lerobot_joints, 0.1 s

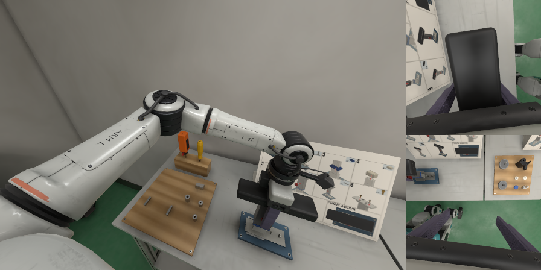R joints -8 115 31 111 -58 100 -148, 343 -375 331, 0 0 -100, 0 -100 0, 128. L joints 100 7 -106 83 -78 77 -8, 462 -12 111, 0 0 -100, -99 -16 0, 82. Torso joints 376. Base. Head 30 32. Camera 148 44 557, 74 42 -53, 49 -87 0
{"right_j1.pos": -7.6, "right_j2.pos": 115.3, "right_j3.pos": 30.6, "right_j4.pos": 110.9, "right_j5.pos": -58.3, "right_j6.pos": 99.7, "right_j7.pos": -147.7, "right_grip.pos": 100, "left_j1.pos": 99.6, "left_j2.pos": 7.3, "left_j3.pos": -106.3, "left_j4.pos": 82.8, "left_j5.pos": -78.4, "left_j6.pos": 76.5, "left_j7.pos": -7.9, "left_grip.pos": 64, "t1.pos": 375.7, "forward.pos": 0.0, "left.pos": 0.0, "turn_left.pos": 0.0, "pan.pos": 29.6, "tilt.pos": 31.9}

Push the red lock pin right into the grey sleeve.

{"right_j1.pos": -7.6, "right_j2.pos": 115.3, "right_j3.pos": 30.6, "right_j4.pos": 110.9, "right_j5.pos": -58.3, "right_j6.pos": 99.8, "right_j7.pos": -147.7, "right_grip.pos": 100, "left_j1.pos": 99.7, "left_j2.pos": 7.4, "left_j3.pos": -106.3, "left_j4.pos": 83.5, "left_j5.pos": -78.6, "left_j6.pos": 76.4, "left_j7.pos": -7.3, "left_grip.pos": 64, "t1.pos": 375.7, "forward.pos": -0.2, "left.pos": 0.0, "turn_left.pos": 0.0, "pan.pos": 29.4, "tilt.pos": 32.0}
